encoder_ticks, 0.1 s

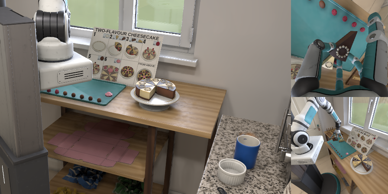R joints -61 46 93 9 50 -42, 290 486 119, -19 -8 -98, -11 99 -6, 41, tips 0 -29 147, 99 -32 140, 17 24 147, -16 21 146, -99 -32 141. Torso joints 849. Base. Camera -438 -1146 727, 58 71 -41, 79 -61 6
1351,2574,3111,2155,2617,1576,41,0,-29,147,99,-32,140,17,24,147,-16,21,146,-99,-32,141,849,0,0,2048

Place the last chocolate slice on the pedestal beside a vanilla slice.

1407,2490,3206,2176,2602,1651,26,0,-24,145,97,-31,141,14,19,145,-14,19,145,-100,-33,140,849,0,0,2048
